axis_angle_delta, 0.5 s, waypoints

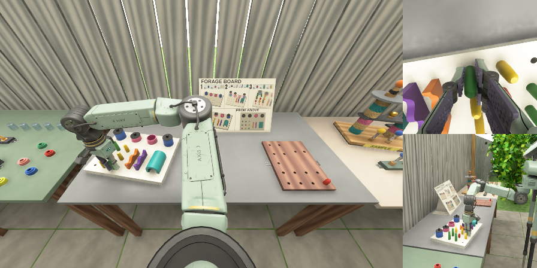R 589 378 50, 0 1 -100, 34 94 1, 15. Base. Head 0 42. Camera 240 0 553, 74 0 -68, 0 -100 0

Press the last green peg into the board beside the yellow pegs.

position: 0.1 -0.1 0.2; rotation: -0.63 0.71 0.31 0.1; gripper: 2.9
base: 0.0 0.0 0.0
head: 0.1 0.0
